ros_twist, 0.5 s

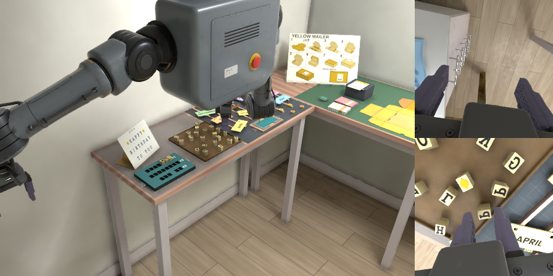R 356 -437 54, 0 0 -100, 73 -68 0, 29. L 337 526 185, 0 0 -100, 0 -100 0, 94. Base. Camera -710 743 977, 60 -60 -53, -71 -71 0

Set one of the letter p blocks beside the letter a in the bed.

right_twist: {linear: {x: 0.001, y: 0.000, z: -0.030}, angular: {x: 0.00, y: 0.00, z: -0.02}}
right_gripper: {position: 0.029}
left_twist: {linear: {x: 0.000, y: 0.000, z: 0.000}, angular: {x: 0.00, y: 0.00, z: 0.00}}
left_gripper: {position: 0.094}
cmd_vel: {linear: {x: 0.000, y: 0.000}, angular: {z: 0.000}}
